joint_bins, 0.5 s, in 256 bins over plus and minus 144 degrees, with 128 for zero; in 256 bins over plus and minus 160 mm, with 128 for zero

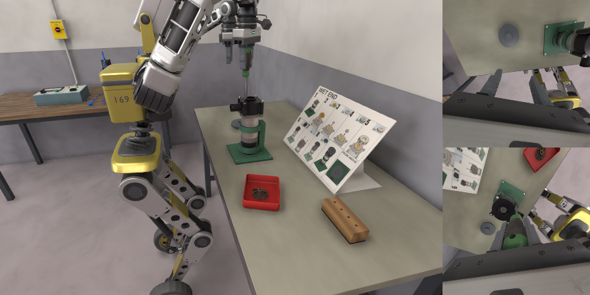R joints 150 6 -121 89 -29 81 107, 361 7 397, 0 0 -100, -74 -68 0, 32. L joints 120 66 -87 109 113 -113 30, 359 301 368, 0 0 -100, -31 -95 0, 58. Torso joints 369. Base. Camera 118 -868 565, 14 86 -49, 98 -17 -2

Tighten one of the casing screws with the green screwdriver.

126 129 132 126 125 131 132 53 128 128 128 128 128 128 128 135 128 128 128 128
